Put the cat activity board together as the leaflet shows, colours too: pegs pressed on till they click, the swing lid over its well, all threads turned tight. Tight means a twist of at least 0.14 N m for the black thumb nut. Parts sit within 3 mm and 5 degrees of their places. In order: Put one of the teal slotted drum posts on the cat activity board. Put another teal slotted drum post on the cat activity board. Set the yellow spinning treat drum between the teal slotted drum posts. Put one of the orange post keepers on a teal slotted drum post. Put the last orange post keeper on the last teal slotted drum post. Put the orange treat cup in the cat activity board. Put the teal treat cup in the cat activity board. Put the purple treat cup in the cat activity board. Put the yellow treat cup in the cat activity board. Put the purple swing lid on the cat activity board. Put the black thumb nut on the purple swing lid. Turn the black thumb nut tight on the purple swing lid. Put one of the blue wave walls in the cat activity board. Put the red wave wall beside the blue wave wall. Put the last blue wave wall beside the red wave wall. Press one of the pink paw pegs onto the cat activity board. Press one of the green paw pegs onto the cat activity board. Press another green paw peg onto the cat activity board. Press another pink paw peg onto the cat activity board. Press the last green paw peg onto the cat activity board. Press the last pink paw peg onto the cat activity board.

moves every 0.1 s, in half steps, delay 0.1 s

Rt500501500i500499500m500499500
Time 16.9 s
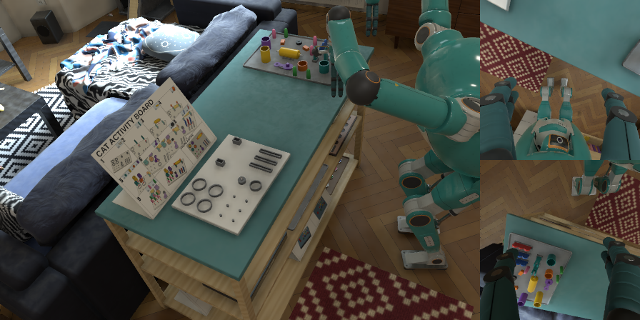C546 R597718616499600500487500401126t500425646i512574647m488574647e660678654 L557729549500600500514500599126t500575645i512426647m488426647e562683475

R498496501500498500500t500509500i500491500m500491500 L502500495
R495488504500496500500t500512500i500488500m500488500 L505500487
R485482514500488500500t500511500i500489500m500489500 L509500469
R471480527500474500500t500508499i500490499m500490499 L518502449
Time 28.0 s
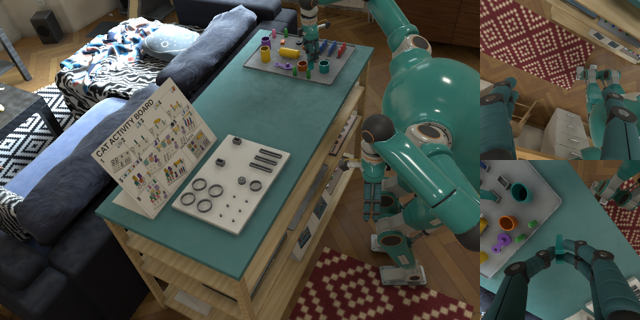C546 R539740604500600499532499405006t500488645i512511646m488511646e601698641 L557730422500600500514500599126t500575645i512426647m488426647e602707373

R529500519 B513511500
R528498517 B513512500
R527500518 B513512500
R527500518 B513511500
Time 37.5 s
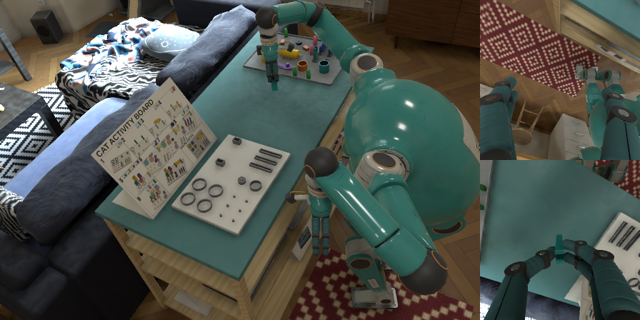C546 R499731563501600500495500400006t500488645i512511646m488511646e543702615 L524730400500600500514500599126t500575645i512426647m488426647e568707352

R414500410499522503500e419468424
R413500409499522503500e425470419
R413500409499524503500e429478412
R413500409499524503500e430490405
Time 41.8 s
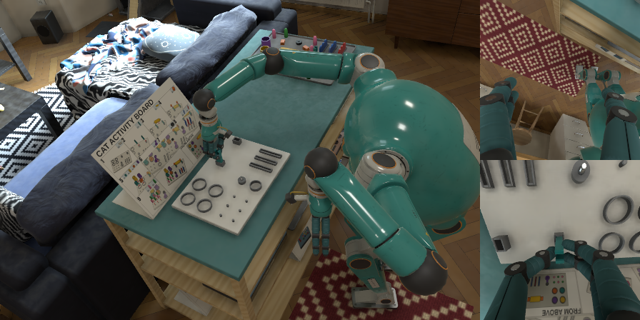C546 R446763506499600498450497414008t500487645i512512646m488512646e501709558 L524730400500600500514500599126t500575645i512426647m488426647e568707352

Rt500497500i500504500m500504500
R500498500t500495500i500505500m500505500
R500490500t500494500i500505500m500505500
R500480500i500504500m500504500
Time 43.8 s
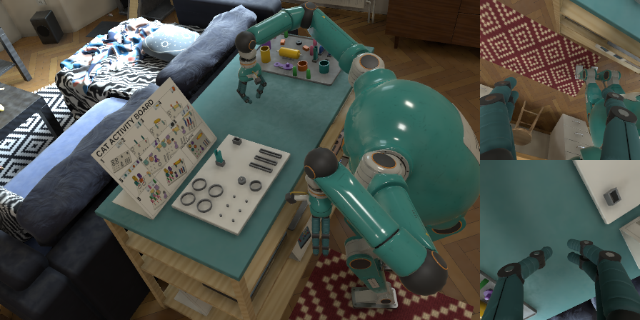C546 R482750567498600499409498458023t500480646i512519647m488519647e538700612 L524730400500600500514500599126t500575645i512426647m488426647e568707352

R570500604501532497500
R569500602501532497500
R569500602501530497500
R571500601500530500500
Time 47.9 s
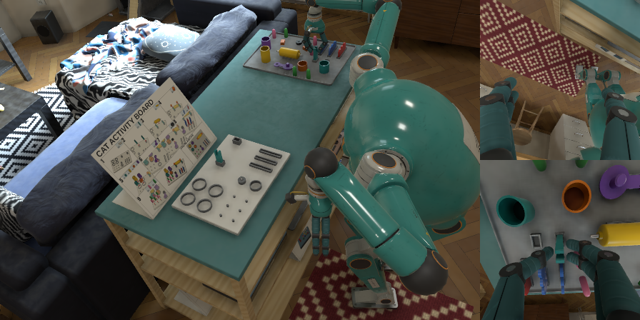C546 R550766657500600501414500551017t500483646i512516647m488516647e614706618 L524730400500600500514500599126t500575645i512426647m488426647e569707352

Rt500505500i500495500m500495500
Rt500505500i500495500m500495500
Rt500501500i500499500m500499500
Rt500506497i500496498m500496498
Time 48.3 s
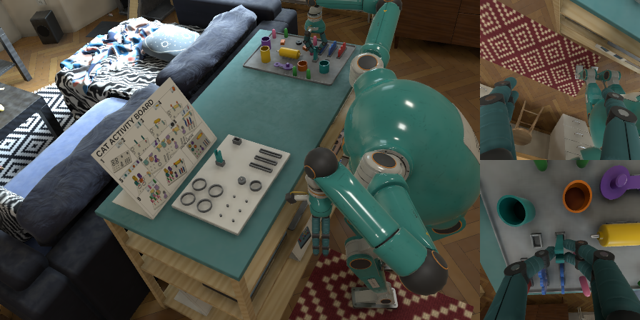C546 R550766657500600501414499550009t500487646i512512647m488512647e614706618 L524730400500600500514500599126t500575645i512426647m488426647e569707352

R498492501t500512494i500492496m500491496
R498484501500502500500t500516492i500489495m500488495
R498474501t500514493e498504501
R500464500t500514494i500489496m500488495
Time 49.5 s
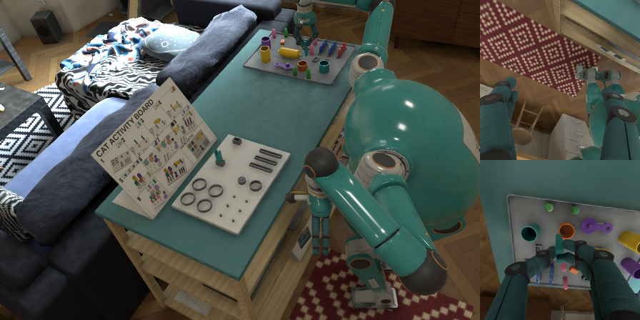C546 R536747641499600502405499532006t500489645i512511646m488512647e607705620 L524730400500600500514500599126t500575645i512426647m488426647e568707352

R425500405498464501500e438494514
R425500405498464501500e431494513
R428500406500464500500
R429498403498464501500
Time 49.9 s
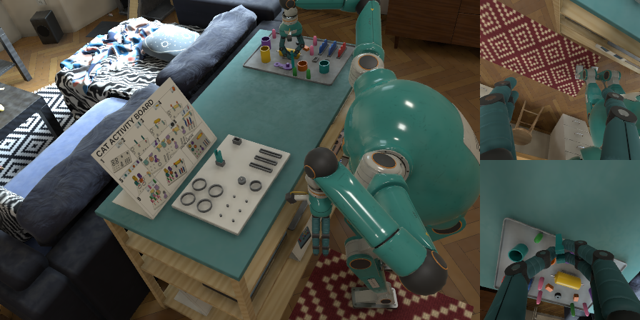C546 R520746621499600501400499505006t500489645i512511646m488512647e594703624 L524730400500600500514500599126t500575645i512426647m488426647e568707352

R429500403498464501500
R429500403498464501500
R431500403498466501500
R431500403499466503500
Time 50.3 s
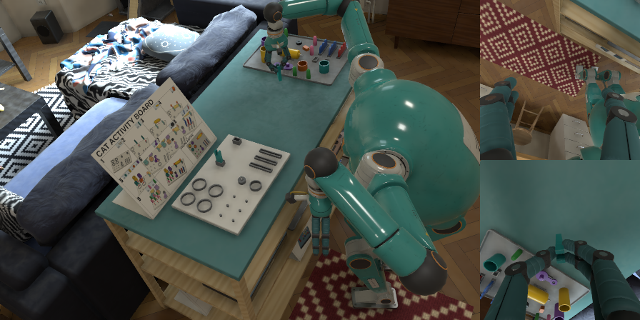C546 R505746599499600500402499478006t500489645i512511646m488512647e574702624 L524730400500600500514500599126t500575645i512426647m488426647e568707352

R431500403501464502500e401490475
R432500402500464500500e398488465
R431498400498464501500e402492459
R433500399498464501500e402496450
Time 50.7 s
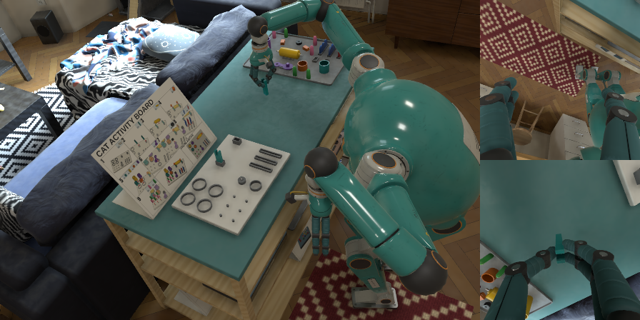C546 R490746578498600500411499453006t500489645i512511646m488512647e552700619 L524730400500600500514500599126t500575645i512426647m488426647e568707352

R435500398499464503500e408494443
R436500400499464503500
R436500400498466501500
R439502401498466501500
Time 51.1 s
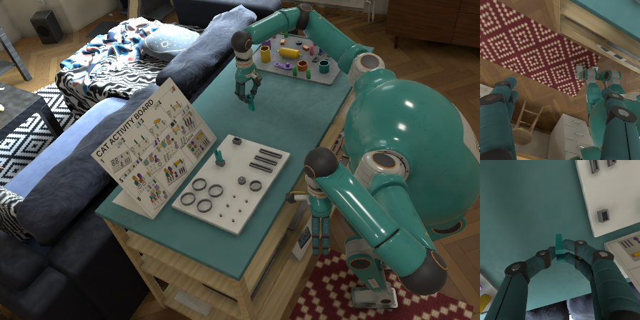C546 R474746553498600499430498429006t500489645i512511646m488512647e527699602 L524730400500600500514500599126t500575645i512426647m488426647e568707352

R446508411500468500500
R454516424501474502500
R469526446499482503500e465508455
R482534467498488501500
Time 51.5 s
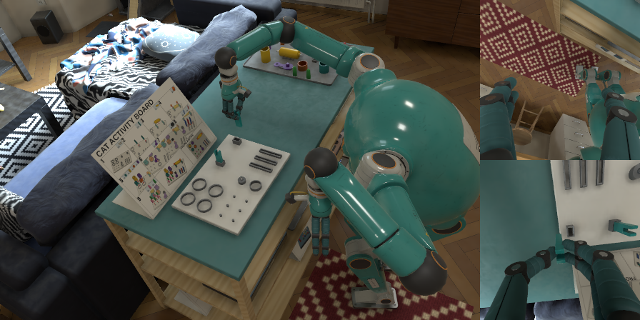C546 R463748537499600499445498417006t500489645i512511646m488512647e516701590 L524730400500600500514500599126t500575645i512426647m488426647e568707352

R490530485
R496522495
R500510500
R501506502
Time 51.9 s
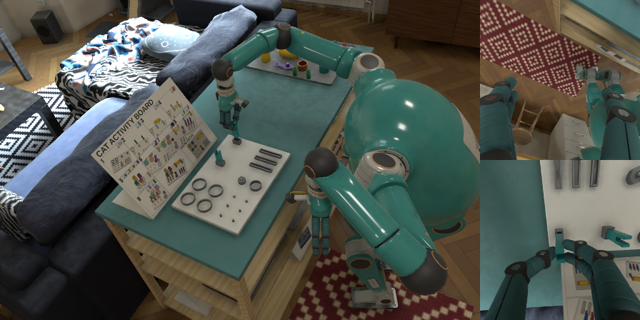C546 R461754532499600498450498414006t500489645i512511646m488512647e513703587 L524730400500600500514500599126t500575645i512426647m488426647e568707352

hold
hold
Rt500513494i500489495m500487494
hold
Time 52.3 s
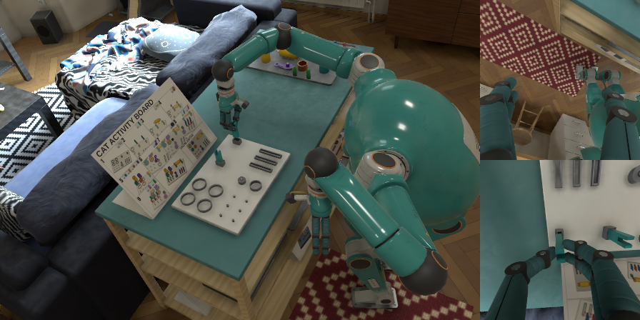C546 R461755532499600498449497414006t500489645i512511646m488512647e513704587 L524730400500600500514500599126t500575645i512426647m488426647e568707352

hold
R502502499499502503500
R502506499497506504500
R502510499497508504500
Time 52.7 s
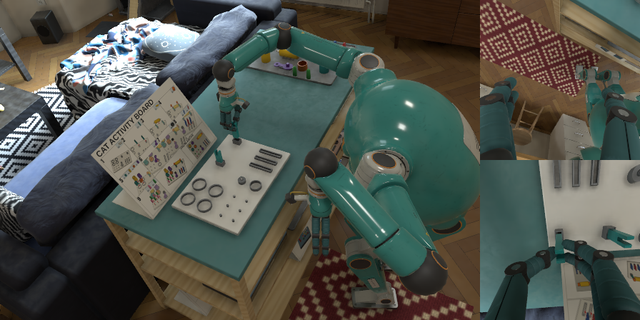C546 R461755532497600497448496414006t500489645i512511646m488512646e513704588 L524730400500600500514500599126t500575645i512426647m488426647e568707352

R499512498
R499512498500502500500
R500510500
R500510500
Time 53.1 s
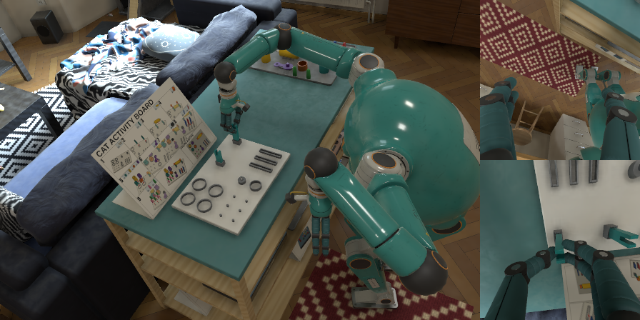C546 R461758532496600496446495416006t500489645i512511646m488512646e514705589 L524730400500600500514500599126t500575645i512426647m488426647e568707352

R500512500
R502512499
R500510500
R500510500
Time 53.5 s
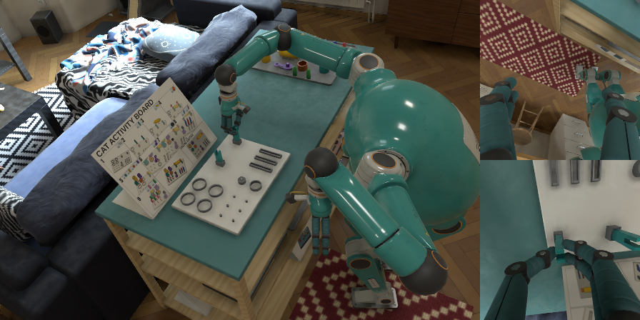C546 R461760532497600497446495416006t500489645i512511646m488512646e514706589 L524730400500600500514500599126t500575645i512426647m488426647e568707352

R500512500
R500510500
hold
hold
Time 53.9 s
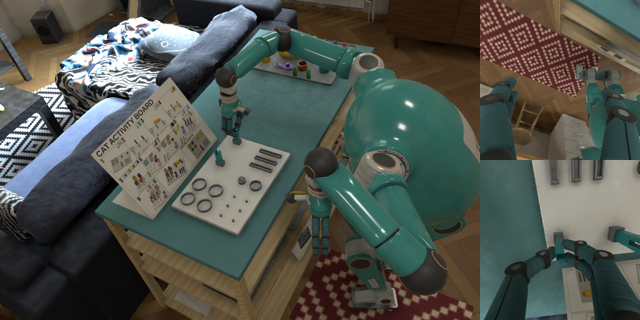C546 R461762532496600496446495416006t500489645i512511646m488512646e513707589 L524730400500600500514500599126t500575645i512426647m488426647e568707352

hold
Rt500507497i500494498m500493497
Rt500501500i500499500m500499500
Rt500499500i500501500m500501500
Rt500498500i500503500m500503500
Rt500497499i500504499m500504499
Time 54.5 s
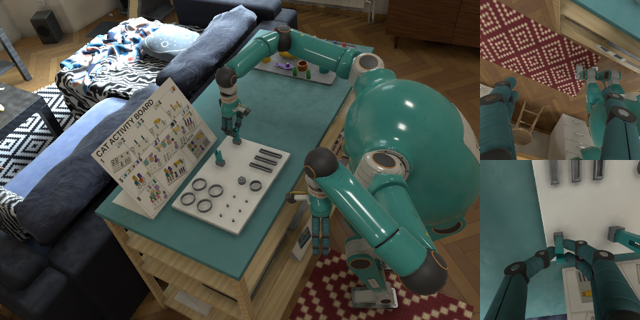C546 R461762532496600496446495416009t500487646i512512647m488513647e513707589 L524730400500600500514500599126t500575645i512426647m488426647e568707352

R500498500t500493500i500507500m500507500
R500490500t500484500i500515500m500515500
R500480500t500480500i500519500m500518500
R500466500
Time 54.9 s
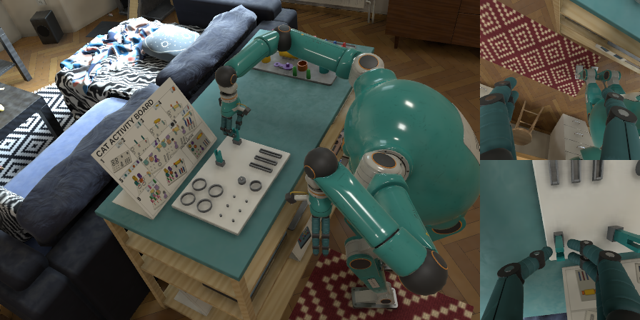C546 R461760532496600496446495416036t500473645i512525647m488526647e514706589 L524730400500600500514500599126t500575645i512426647m488426647e568707352

R502456504i500509500e505476497
R509458518t500497500m500504500e513474509
R516466537
R527480560
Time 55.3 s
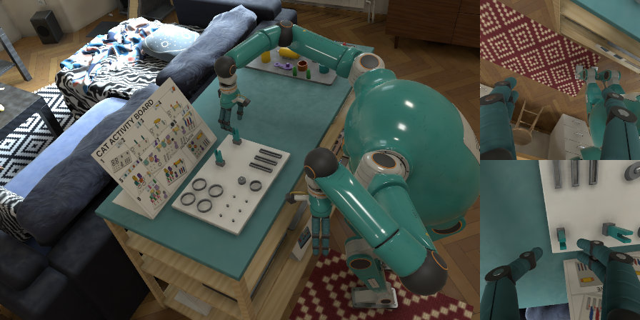C546 R462752534496600496446495416052t500464645i512534646m488534646e515703590 L524730400500600500514500599126t500575645i512426647m488426647e568707352

R536492583501498497500
R542496600
R548498608e575500572
R550500612e585498570
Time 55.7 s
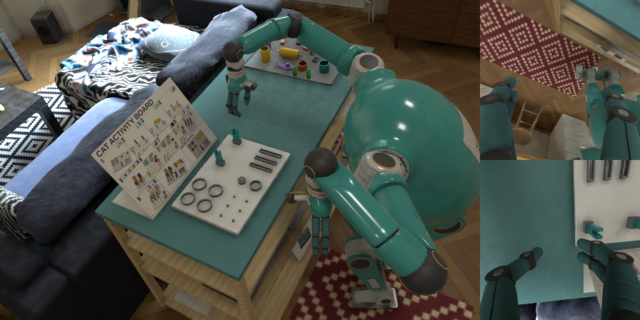C546 R470750553497600497446496416053t500464645i512534646m488534646e525702602 L524730400500600500514500599126t500575645i512426647m488426647e569707352

R550500613501498497500e585500561
R550502613e583502551
R548500612e584502544
R548500612502500499500e583504538
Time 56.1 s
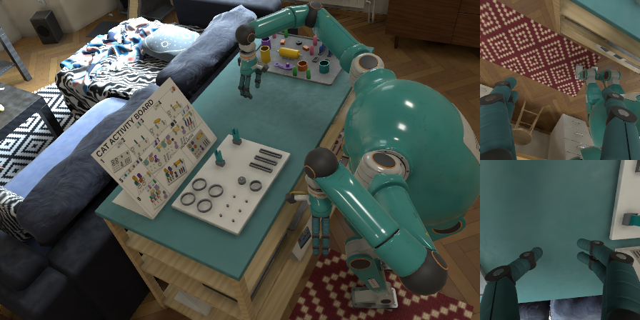C546 R481750578498600497447496415053t500464645i512534646m488534646e544702616 L524730400500600500514500599126t500575645i512426647m488426647e569707352

R550500612504498498500e579504530
R550500612e576502523
R548500612e575498517
R548500612501500497500
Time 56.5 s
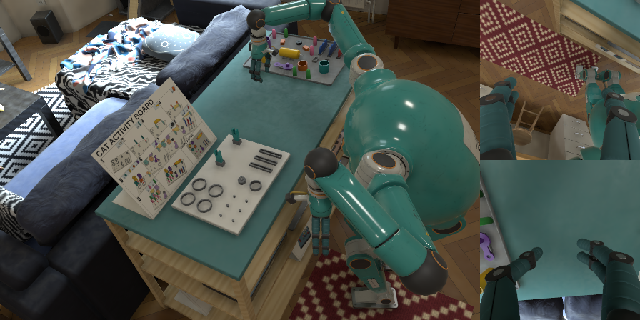C546 R493750605498600499448498415053t500464645i512534646m488534646e566703623 L524730400500600500514500599126t500575645i512426647m488426647e568707352

R548500612
R550502612
R548500612502498499500
R548500612
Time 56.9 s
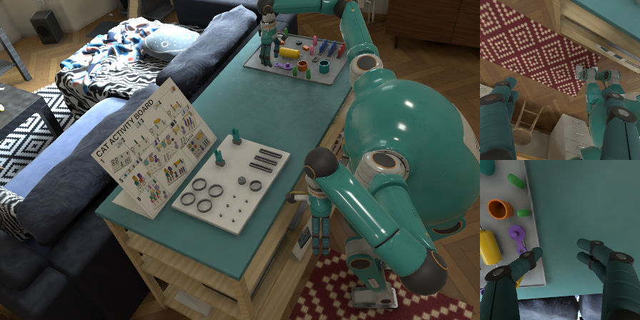C546 R502750627499600499448499415053t500464645i512534646m488534646e575703625 L524730400500600500514500599126t500575645i512426647m488426647e568707352

R548500612
R548504612502500499500
R547510611
R545520603502498499500
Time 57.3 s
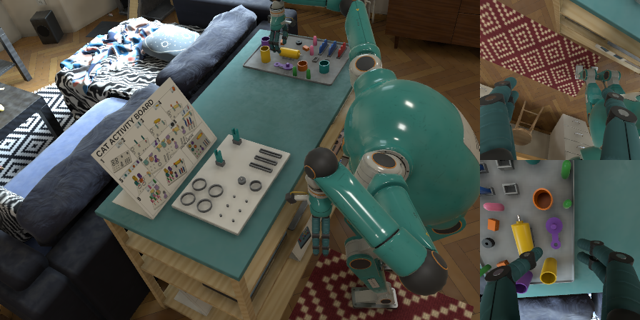C546 R513751651500600499449499414053t500464645i512534646m488534646e582703625 L524730400500600500514500599126t500575645i512426647m488426647e568707352

R540530592
R529542568
R517546545
R509538522
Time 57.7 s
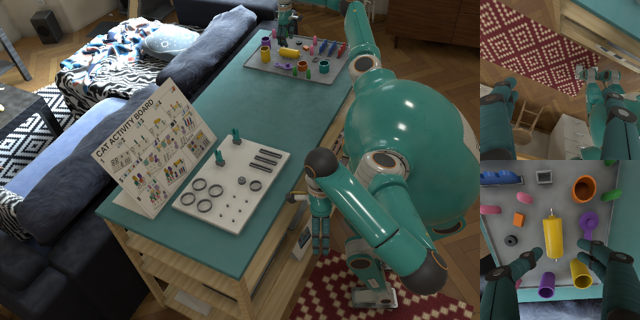C546 R521759670501600500449500414053t500464645i512534646m488534646e580704625 L524730400500600500514500599126t500575645i512426647m488426647e568707352

R503524507
R501512502
R500504500502500499500
hold
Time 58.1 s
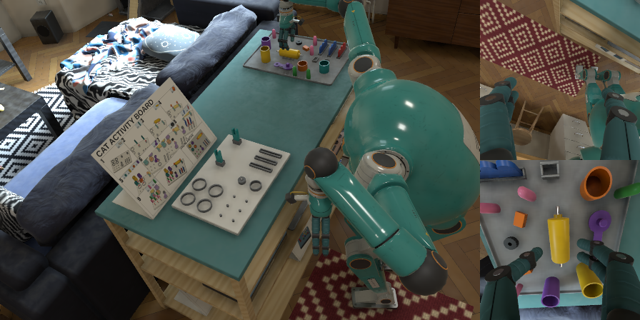C546 R522763671501600500449501414053t500464645i512534646m488534646e580704625 L524730400500600500514500599126t500575645i512426647m488426647e568707352

hold
R500500500
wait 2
R501506502
R501516502
R501530502
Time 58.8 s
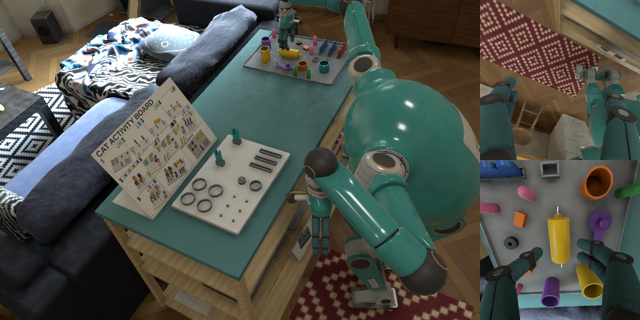C546 R522763671501600501449501414053t500464645i512534646m488534646e580704625 L524730400500600500514500599126t500575645i512426647m488426647e568707352

R501540502
R498542501
R500538500
R500526500
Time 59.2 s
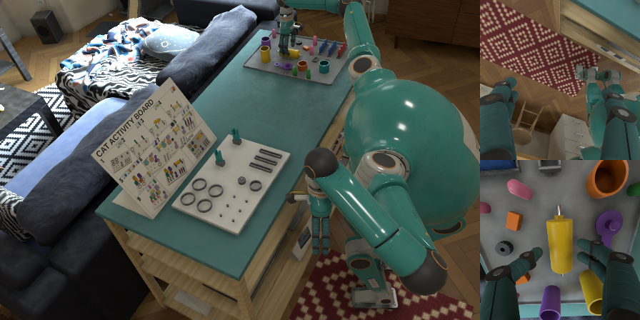C546 R522771671501600501450501414053t500464645i512534646m488534646e580705625 L524730400500600500514500599126t500575645i512426647m488426647e568707352

R500516500
R500510500
hold
hold
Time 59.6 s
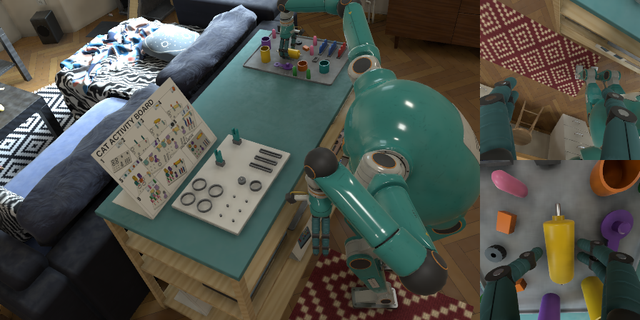C546 R522775671501600501450501414053t500464645i512534646m488534646e579705625 L524730400500600500514500599126t500575645i512426647m488426647e568707352

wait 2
Rt500505500i500495500m500495500
hold
Rt500505500
Rt500505500i500495500m500495500
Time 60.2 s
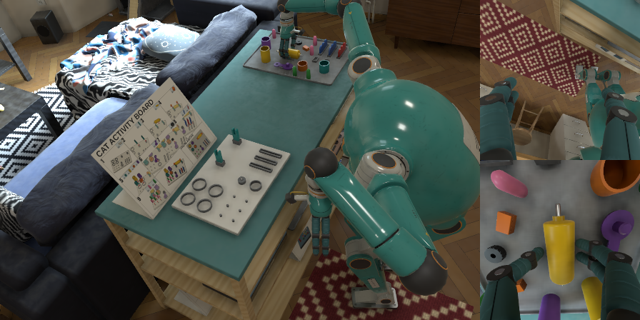C546 R522775671501600501450501414047t500467645i512531647m488532646e580705625 L524730400500600500514500599126t500575645i512426647m488426647e568707352

Rt500505500i500495500m500495500
Rt500505500i500495500
Rt500500501i500499500m500500501
R500500500t500505499i500496499m500496499
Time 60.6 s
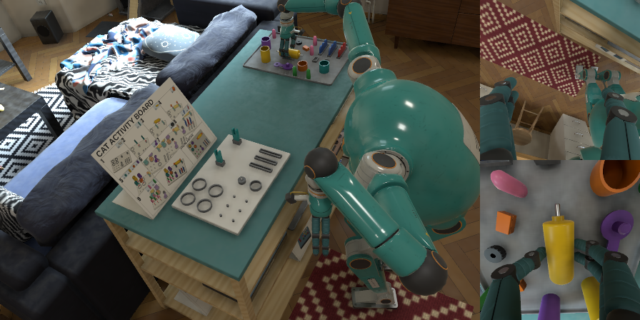C546 R522775671501600501450501414039t500472646i512528647m488528647e580705625 L524730400500600500514500599126t500575645i512426647m488426647e568707352

R500492500t500511497i500491498m500491498
R500480500t500516495i500488497m500488497
R499460498m500489497
R497444493500502500500t500516495i500487497m500488497
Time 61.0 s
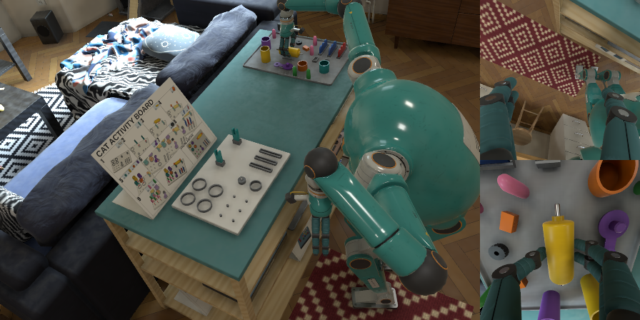C546 R522772671501600501450501414037t500473645i512527647m488527647e580705625 L524730400500600500514500599126t500575645i512426647m488426647e568707352

R490430478500506500500
R483424461500512500500
R475430439500518500500
R466440421499524498500
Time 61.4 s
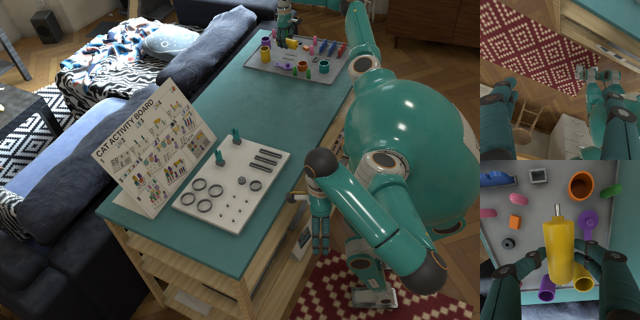C546 R519757665501600501444501417036t500473645i512526647m488527646e582703625 L524730400500600500514500599126t500575645i512426647m488426647e568707352

R456458404499530498500
R449474391499532498500
R450488387500534500500
R450496387500534500500
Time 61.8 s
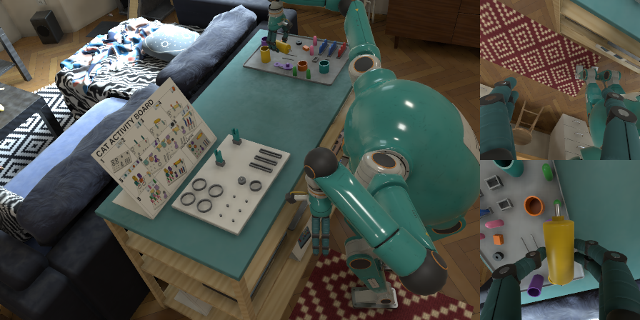C546 R509749643501600501427501431036t500473645i512526647m488527646e581702625 L524730400500600500514500599126t500575645i512426647m488426647e568707352

R449500385500534500500
R449500385498536501500e452504497
R450500387498536501500e446498493
R450498387498534501500
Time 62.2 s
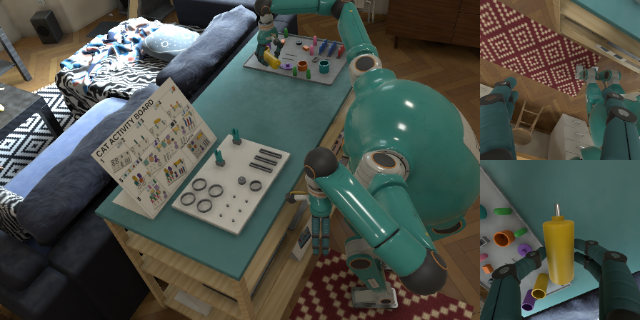C546 R498749618501600500412501452036t500473645i512526647m488527646e573703624 L524730400500600500514500599126t500575645i512426647m488426647e568707352

R449498385500534500500
R449500385500536500500
R447500386498536501500
R450500387498534501500e417496467
